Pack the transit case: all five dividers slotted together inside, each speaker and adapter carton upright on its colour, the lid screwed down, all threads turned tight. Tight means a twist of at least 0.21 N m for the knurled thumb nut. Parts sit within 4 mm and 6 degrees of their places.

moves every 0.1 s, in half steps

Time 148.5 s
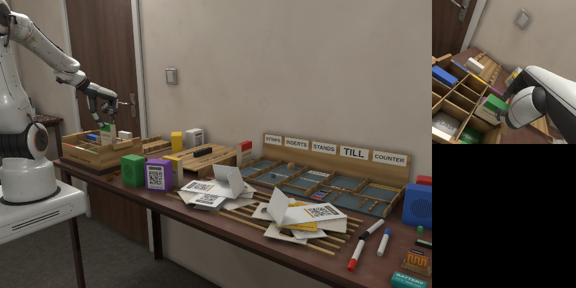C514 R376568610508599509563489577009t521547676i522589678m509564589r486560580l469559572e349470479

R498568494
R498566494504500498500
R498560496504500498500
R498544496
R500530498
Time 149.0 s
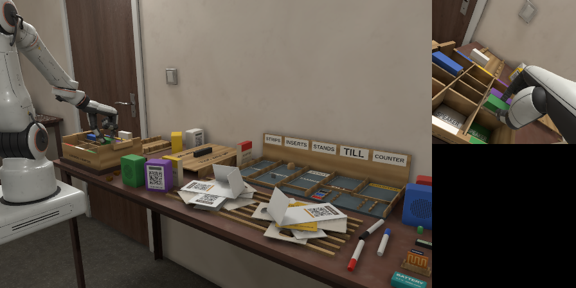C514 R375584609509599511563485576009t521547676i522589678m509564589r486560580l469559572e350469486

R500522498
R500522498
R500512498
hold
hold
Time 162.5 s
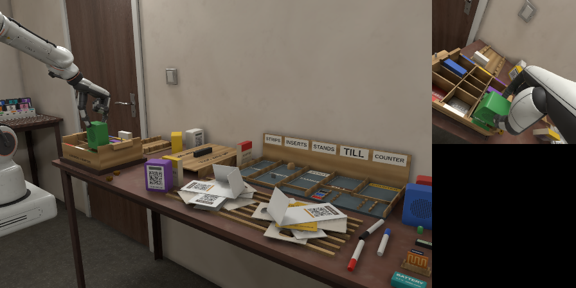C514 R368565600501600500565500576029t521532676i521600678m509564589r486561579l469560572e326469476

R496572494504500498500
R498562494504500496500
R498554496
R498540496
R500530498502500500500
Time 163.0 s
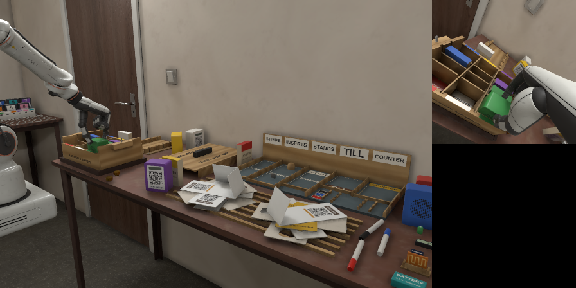C514 R368582600502600502565497576029t521532676i521600678m509564589r486561579l469560572e327469481

R500524498
R500520498
R500510498
hold
hold
R502502498t501510498i502489498
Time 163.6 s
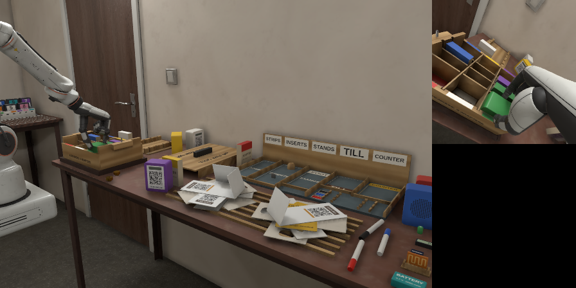C514 R368586600502600503565496576029t520532676i521600678m509564589r486561579l469560572e328468484

R502504498t500503500i500496500
Rt500499500i500501500
R500500498i500501500
R500490496t500498500i500501500
R500476498t500498500i500501500
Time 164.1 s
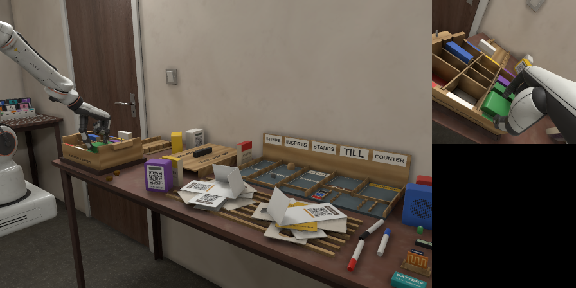C514 R368586600503600503564496576032t520531676i521603678m509564589r486561579l469560572e328469483

R500466498t500498500
R500466498t500499500m500500501r500500501l500500501
R502480500i500501500m500499507r500500504l500500504
R502494500t501500500m500497510r500496508l501497507
Rm500498511r500498505l502496508
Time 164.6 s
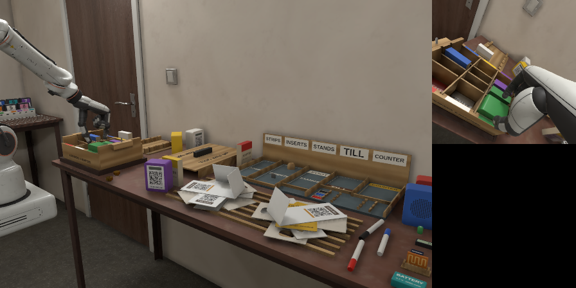C514 R368580600503600503564496576033t520529676i521604678m509562596r486560584l469559576e327469480

Rm499500508r500496506
R502496496t500498500i500502500m500500503r500498505l500500502
R510486490500498500500t500494500i500506500m500500503l500500503
R524478480500496500500r500500503
R544484464500494500500r500501502
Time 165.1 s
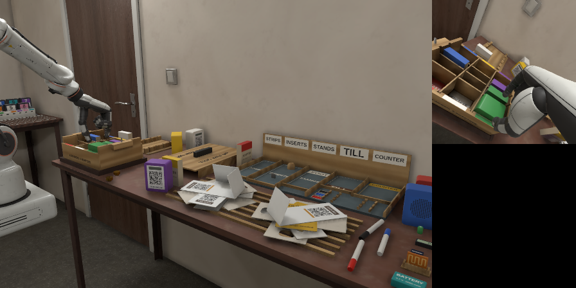C514 R370577598503600503563496577040t521524676i521609678m509561604r486556592l469556583e326469477

R560496452500492500500r500501502l501500501
R566498448500490500500
R560498452498490500500
R558498452498490500500m500500501
R558500452498490500500
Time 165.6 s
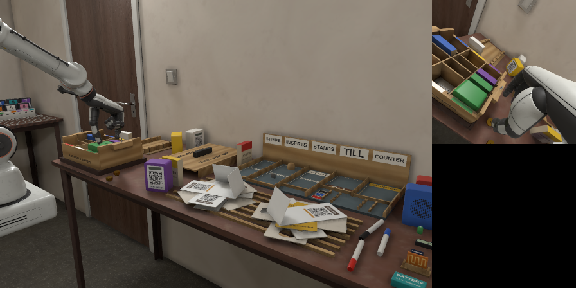C514 R386577585501600502556497583041t521523676i521610678m509561605r486557594l470556584e320470474

R558500454500490498500
R558500454500490498500
R560500450498490500500
R566500446498490500500
R574500442498488498500
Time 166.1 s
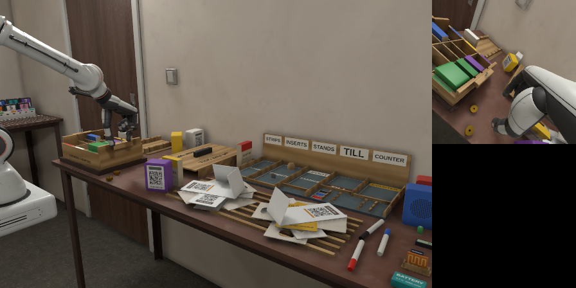C514 R403577572500600503548497588041t521523676i521610678m509561606r486557594l470556584e318469480

R580500438496488498500
R584500432496486500500
R586500430498486500500
R586500432498486500500
R584502432496486500500
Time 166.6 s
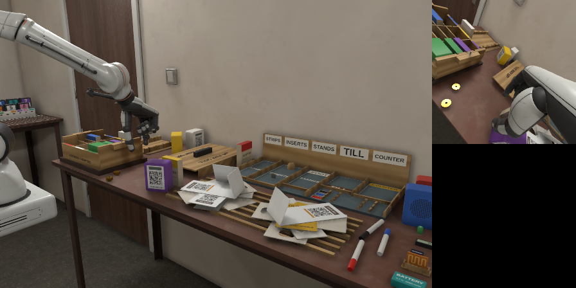C514 R426576554500600502537498593041t521523676i521610678m509561606r486557594l470556584e330468489

R580504434496486500500
R576508438496488498500
R562516450496490498500
R536528470
R514530488
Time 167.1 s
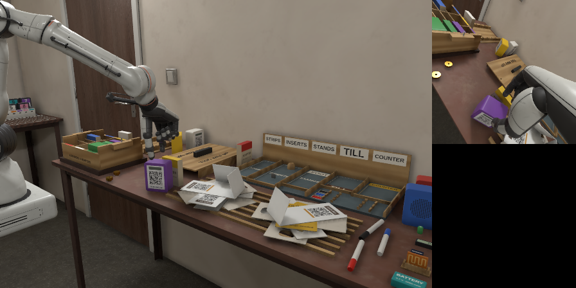C514 R444580539500600501527499596041t521523676i521610678m509561606r486557594l470556584e348470491

R502518498
hold
hold
R498498500500500500500
hold
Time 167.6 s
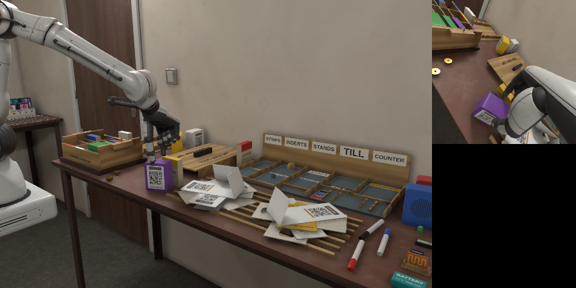C514 R444583539500600500527500596041t521523676i521610678m509561606r486557594l470556584e350471492

hold
hold
hold
R496498502
hold
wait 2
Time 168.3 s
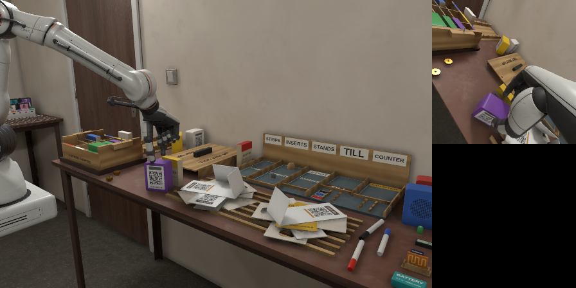C514 R444583539500600500527500596041t521523676i521610678m509561606r486557594l470556584e349471492

R498510502
R498520504500498500500
R498524504
R498520502
R498512500
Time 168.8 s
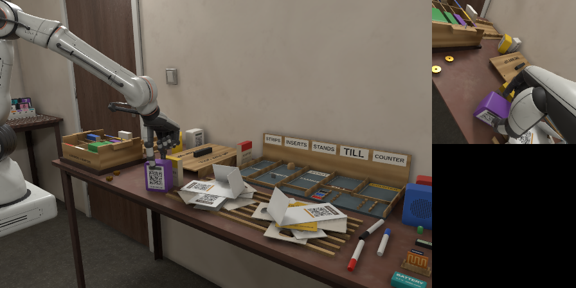C514 R444588540499600500526500597041t521523676i521610678m509561606r486557594l470556584e352471492

hold
hold
R498500500500500498500t500503500i500496499
R500502500t500506500i500494499
Ri500495500
Rt500505500i500496500
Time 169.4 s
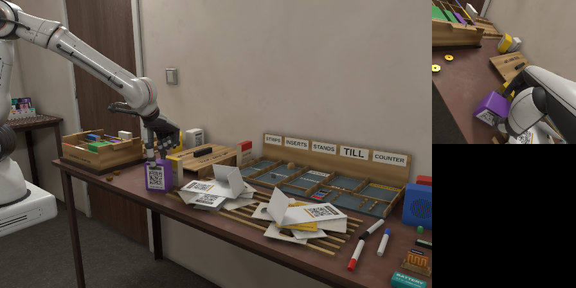C514 R444588540500600500526500597034t521528676i521605678m509561606r486557594l470556584e352471492

Rt500504500i500496500
Rt500504500i500496500
Rt500499500i500496500
Ri500500501
Rt501505499i501496499m500500499r500500499
Rt501512498i501490498m500500496r500500496l500500496
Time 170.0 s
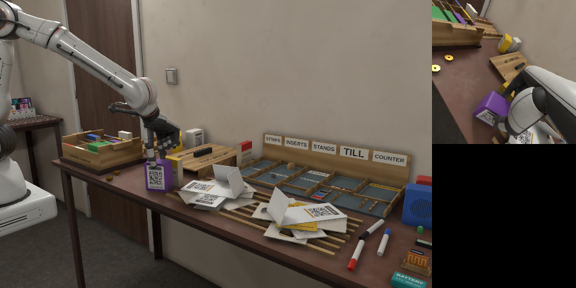C514 R444588540500600500526500597030t521530676i522602678m509561605r486557594l470556584e352471492

Rt501516497i501486497m500499495l501500496
Rt501514498m500500495r500500496l501501496
R498496500m500500495r500500496l501501496
Rm500500495r500501496
Rm500500496r500501496l500501497
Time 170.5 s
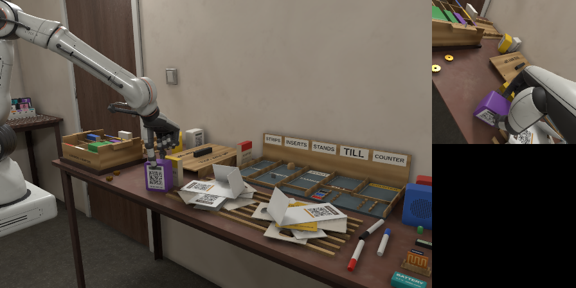C514 R444588540500600500526500597027t521532676i521600678m509561597r486557586l470557578e352471492

Rm500500496r500501496l500501497
Rm500500496r500501496l500501497
R498494498
R498476498m500501497r499501497l500501497
R498452498
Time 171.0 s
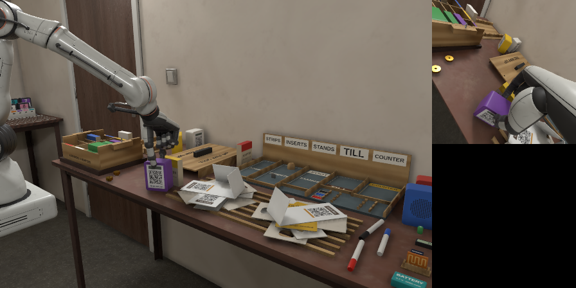C514 R444587540500600500526500597027t521532676i521600678m509561591r486558581l469559574e351471492

R500424500m500502498r499502498
R500404500
R498394502
R494390506
R484400524500504502500
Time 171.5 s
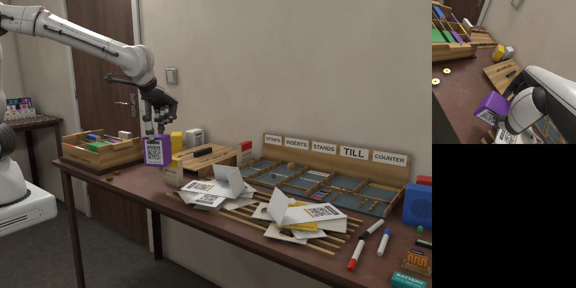C514 R443562541501600500526500597028t521532676i521600678m509563589r486560579l469559572e341469490

R472414546500508502500
R458442570500510500500
R448472584500510500500
R444490592500512500500
R444496594502514500500
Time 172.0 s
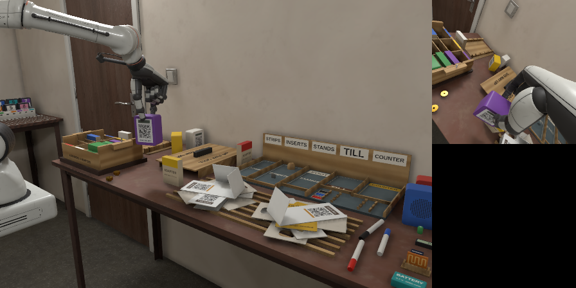C514 R432549560500600499536501593028t521532676i521600678m509563589r486560579l469559572e330468489

R444496592502512500500
R444498592502512500500
R444498594502514500500
R444498590504514500500t499513498i502487498r500501500
R442496594504512500500
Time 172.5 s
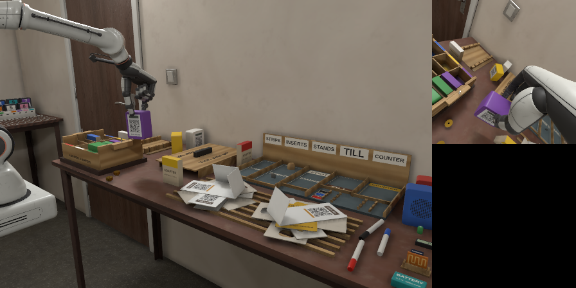C514 R417549585500600499547501588028t521532677i521600678m509563589r486560579l469559572e328468488

R444496592502512500500
R446498590502512500500
R444498592504514500500
R444496592504514500500t502513497
R444498592502512500500
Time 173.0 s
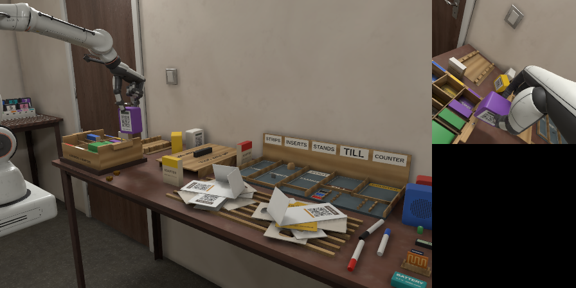C514 R401549611500600499558501581028t520532677i522600678m509563589r486561580l469559572e333469494

R450506586502512500500
R456512574502510500500
R470524546502506500500
R488530516
R498520500
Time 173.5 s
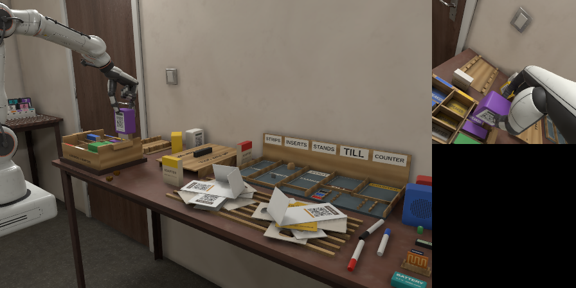C514 R392554628501600499564501577028t520533676i522600678m509563589r486561580l469559572e336470505

hold
R500496496
R500496496502502500500
hold
hold
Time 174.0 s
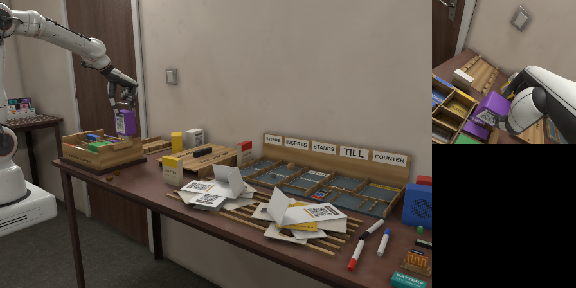C514 R391555628500600500565500576028t520533676i522600678m509563589r486561580l469559572e336470504

hold
hold
R502496496
hold
hold
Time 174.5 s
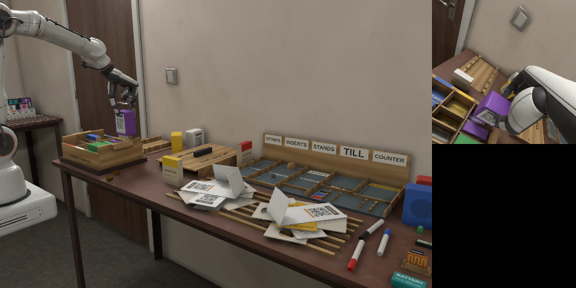C514 R392555628500600500564500576028t520533676i522600678m509563589r486561580l469559572e336470504

hold
R500512496500500502500
R498530496
R500550500500500502500
R502560502498500502500
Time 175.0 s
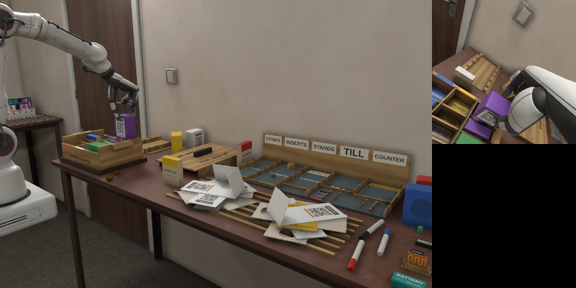C514 R391561628499600500564501576028t520533676i522600678m509563589r486561580l469559572e337470506

R504570502498502504500
R504568502498502504500
R504562500498500502500
R504552500
R502540498500500500500
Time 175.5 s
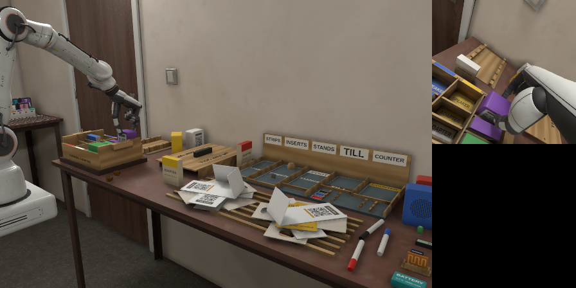C514 R392580629496600497565505576028t520533676i522600678m509563589r486561580l469559572e340473514

R500528498
R500520498500500500500
R498518496
R498510496
hold
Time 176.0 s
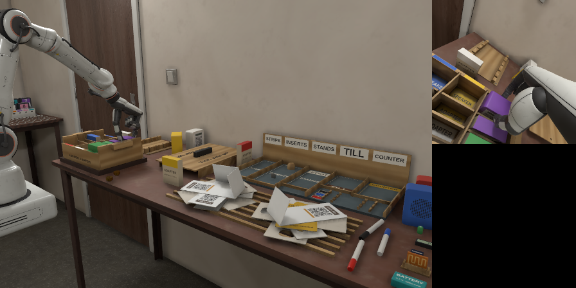C514 R392587629496600496565505576028t520533676i522600678m509563589r486561580l469559572e341474517

R500496498
hold
R500498498t502510498i501490498
R500500496t500503500i500497500
Rt500499500i500501500
